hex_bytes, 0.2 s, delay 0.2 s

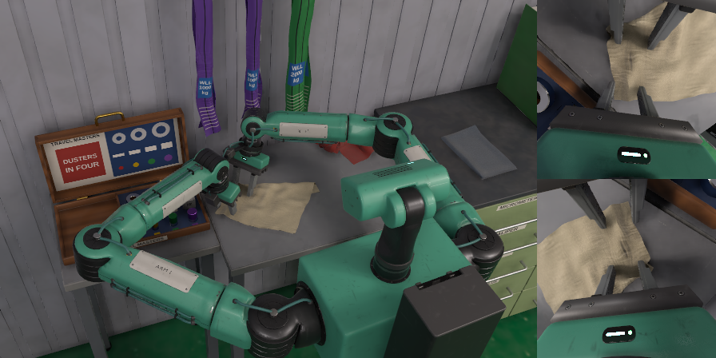R -38 1265 1243, -15 95 -27, -86 0 51, 42. L -84 1264 1169, 15 96 22, 85 -1 -53, 42. Base. Camera 1282, 2 70 71, 100 -3 0

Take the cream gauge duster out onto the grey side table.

81B8007AE8008008009E78158067B88008008009DE800800800
